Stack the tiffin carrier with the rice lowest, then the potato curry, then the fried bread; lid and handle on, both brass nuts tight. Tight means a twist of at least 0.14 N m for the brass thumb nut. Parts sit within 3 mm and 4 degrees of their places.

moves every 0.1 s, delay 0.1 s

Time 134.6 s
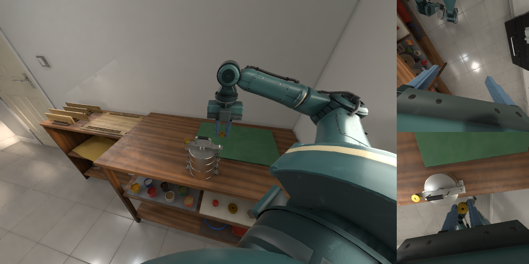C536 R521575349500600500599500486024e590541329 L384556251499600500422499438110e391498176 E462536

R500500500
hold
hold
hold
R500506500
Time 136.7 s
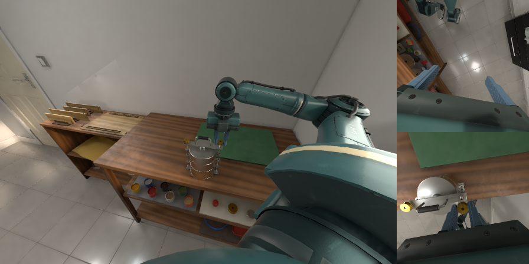C536 R521588352500600500599500486024e592543328 L384556251499600500422499438110e391498176 E462536

R501507505
R500507502
R500507501
R500506500
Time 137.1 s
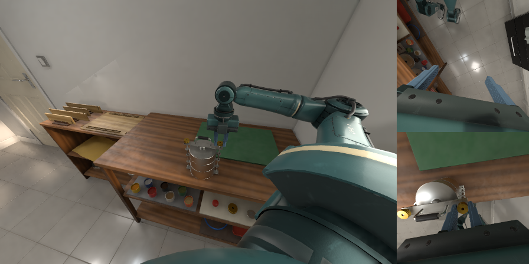C536 R521591354500600500599500486024e592544328 L384556251499600500422499438110e391498176 E462536

R500506500
hold
hold
hold
R500502500500523500500
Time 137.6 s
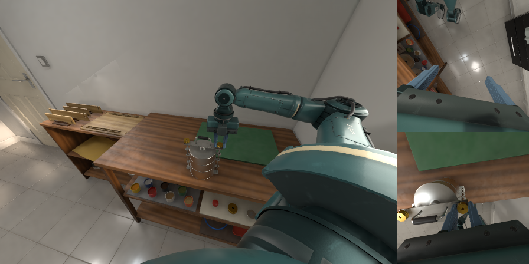C536 R521592354500600500599500486024e592544328 L384556251499600500422499438110e391498176 E462536

R500502500501546500500
R500502500501554500500
R500502500500555500500
R500502500500556499500
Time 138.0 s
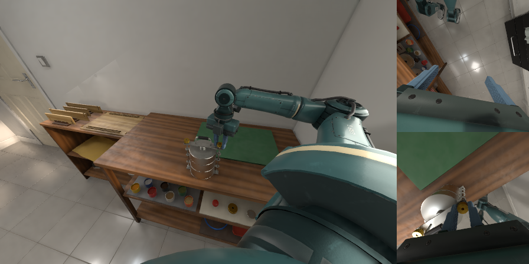C536 R521592354500600501578501437024e592544328 L384556251499600500422499438110e391498176 E462536

R500502500500556499500
R500502499500555500500
R501502499500555500500
R501502499500556499500e500497500 Le500500501
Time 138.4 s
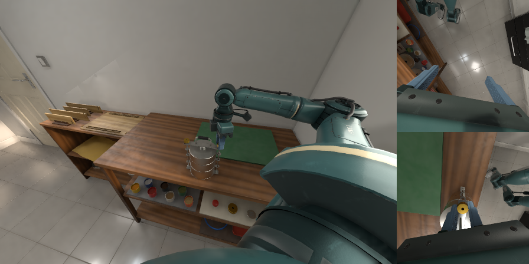C536 R521592354500600500505500400024e592544328 L384556251499600500422499438110e391498176 E462536

R501502499500556499500
R500502499500556500500
R500502499500556499500
R500502499501555499500
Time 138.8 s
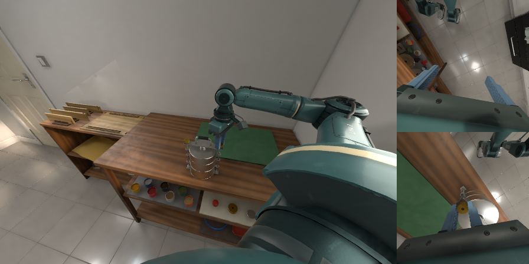C536 R521592354500600500429500429024e592544328 L384556251499600500422499438110e391498176 E462536

R500502499501555499500
R500502498500555500500
R500502498500555500500
R500502498500556500500
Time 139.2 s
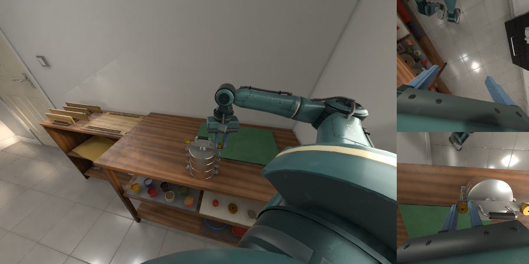C536 R521592354500600501400500505024e592544328 L384556251499600500422499438110e391498176 E462536

R500502498500556500500
R499502499500555499500
R499502499500555499500e499498502
R499502499500556500500
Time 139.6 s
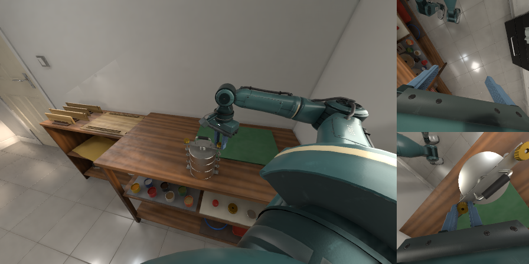C536 R522593354500600500437500577024e592545328 L384556251499600500422499438110e391498176 E462536

R499502499500552500500
R499502499500532500500
R499502499500511500500
hold
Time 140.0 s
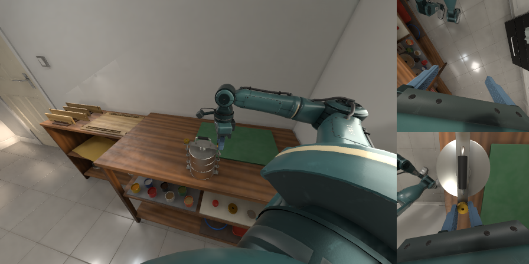C536 R522593354500600500500500600024e592544328 L384556251499600500422499438110e391499176 E462536

hold
R500500500
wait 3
R499501500500498500515
R499502500500493500507
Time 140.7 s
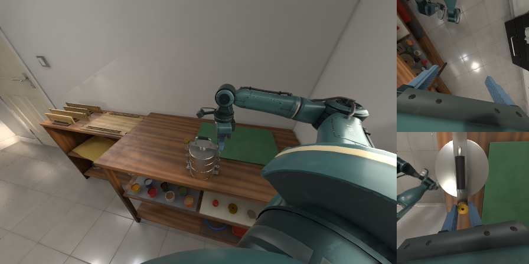C536 R522593354500600500501500600024e592544328 L384556251499600500422499438110e391499176 E462536

R499502500500475500500
R500501499500457500500
R500500499499449500500
R500499500499447500500
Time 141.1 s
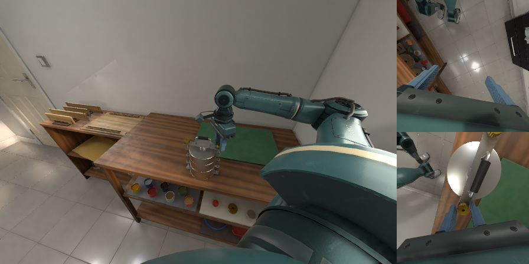C536 R521594354500600500457500590031e592545328 L384556251499600500422499438110e391499176 E462536

R500499501499446501500
R500500500499447501500
R500500500500447500500
R500500500500446500500
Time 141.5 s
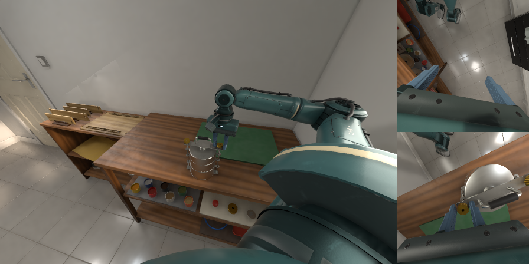C536 R521593354500600500405500531031e592545328 L384556251499600500422499438110e391499176 E462536

R500500500499447500500
R500500500499447500500
R500500500500446500500
R500500500500447501500e501496501
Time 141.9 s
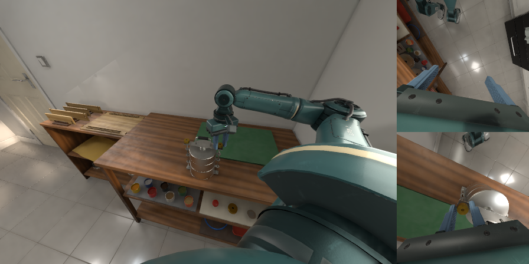C536 R521593354500600500413500452031e592545328 L384556251499600500422499438110e391499176 E462536

R500499500499447501500
R500499500499447500500
R500500500500447500500
R500500500500447500500
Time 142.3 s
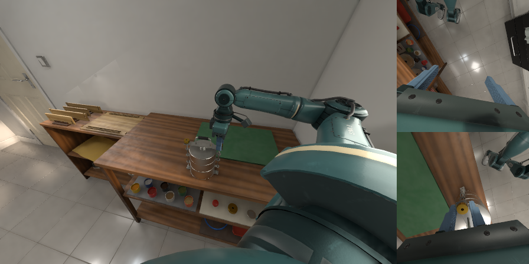C536 R521593354500600500475500403031e592544328 L384556251499600500422499438110e391499176 E462536

R500500500500446500500
R500500500499446500500
R500500500499447500500
R500500500499447500500
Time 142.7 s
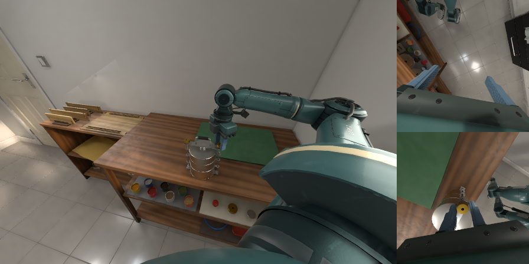C536 R521593354500600500553500415031e592545328 L384556251499600500422499438110e391498176 E462536

R500500500500447501500
R500500500500447501500
R500500500500446500500
R500500500499446500500e501497501
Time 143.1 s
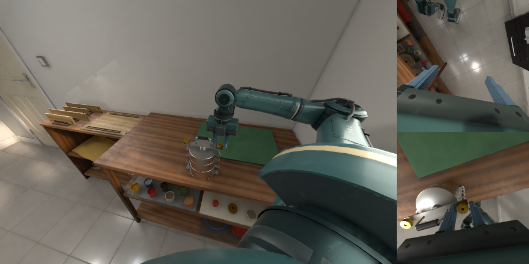C536 R521593354500600500598500481031e592545328 L384556251499600500422499438110e391498176 E462536

R500499500499447500500
R500499500500447501500
R500500500500447501500
R500500500500451500469
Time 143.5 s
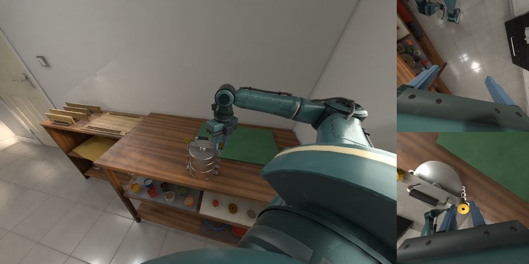C536 R521593354500600500581500558031e592544328 L384556251499600500422499438110e391499176 E462536

R500500500500471500500
R500500500500496500500
R500500500500524500500
R500500500500544500500
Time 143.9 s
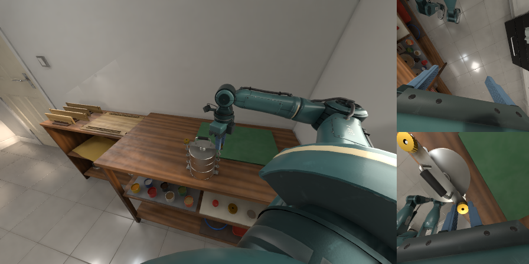C536 R522593354500600501562500578024e592545327 L384556251499600500422499438110e391499176 E462536

R500500500500552500500
R500500500500553500500
R500500500501554499500
R500500500501554499500
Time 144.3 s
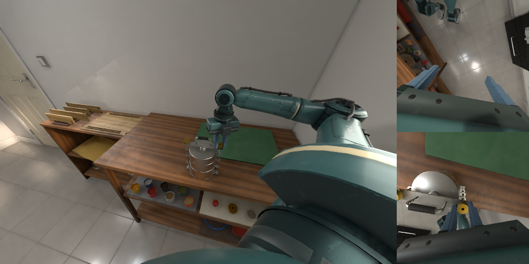C536 R521593354500600500599500512024e592545327 L384556251499600500422499438110e391499176 E462536

R500500500500553499500
R500500500500553499500e500497501
R500500500501554499500
R500500500501554499500
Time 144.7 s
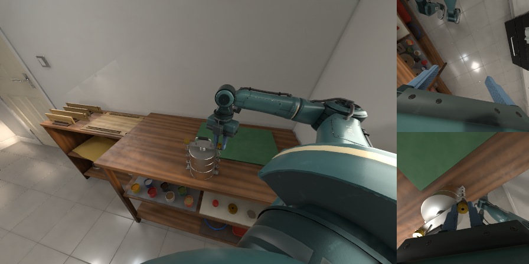C536 R521594354500600500577500436024e592545328 L384557251499600500422499438110e391499176 E462536

R500500500500553499500
R500500500500553500500
R500500500501554500500
R500500500500554499500
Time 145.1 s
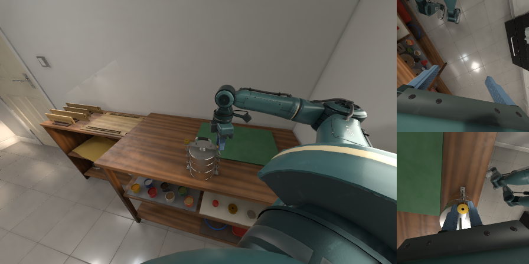C536 R521594354500600500506500400024e592545328 L384557251499600500422499438110e391499176 E462536

R500500499500553499500
R500500499501553500500
R500500499501553500500
R500500500501554500500
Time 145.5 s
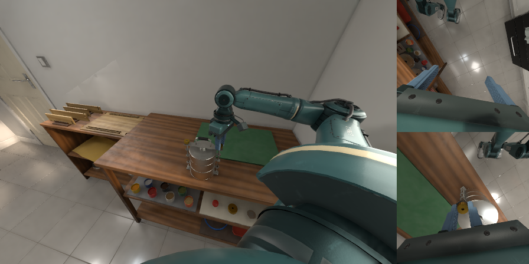C536 R521594354500600500431500427024e592546328 L384557251499600500422499438110e391499176 E462536

R500500500500554499500
R500500500500553499500e500497500 Le501500500
R500500500501553499500
R500500500501554499500
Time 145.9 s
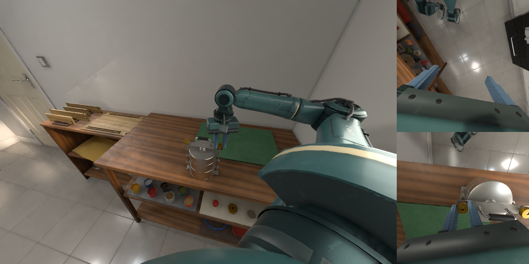C536 R521593354500600500400500500024e592545328 L384557251499600500422499438110e391498176 E462536

R500500500501554499500
R500500500501553499500
R500500500501553499500
R499500500500554500500
